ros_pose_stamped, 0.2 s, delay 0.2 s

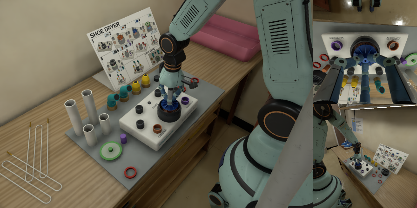R 361 -12 147, 0 0 -100, 48 88 0, 10, tips 0 -12 146, 13 7 146, -11 7 146. Base. Camera 2 531 756, 44 -56 -70, -78 -62 1
pose: {position: {x: 0.3610, y: -0.0123, z: 0.1467}, orientation: {x: -0.249, y: -0.969, z: -0.002, w: 0.001}}
gripper: {position: 0.0105}
thumb: {thumb_x: 0.0000, thumb_y: -0.0118, thumb_z: 0.1462}
index: {index_x: 0.0126, index_y: 0.0072, index_z: 0.1461}
middle: {middle_x: -0.0112, middle_y: 0.0073, middle_z: 0.1464}
base: {forward: 0.0000, left: 0.0000, turn_left: 0.000}

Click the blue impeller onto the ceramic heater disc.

pose: {position: {x: 0.3623, y: -0.0130, z: 0.1312}, orientation: {x: -0.249, y: -0.969, z: 0.003, w: -0.006}}
gripper: {position: 0.0000}
thumb: {thumb_x: 0.0000, thumb_y: -0.0045, thumb_z: 0.1425}
index: {index_x: 0.0033, index_y: 0.0023, index_z: 0.1410}
middle: {middle_x: -0.0022, middle_y: 0.0019, middle_z: 0.1414}
base: {forward: 0.0000, left: -0.0001, turn_left: 0.000}
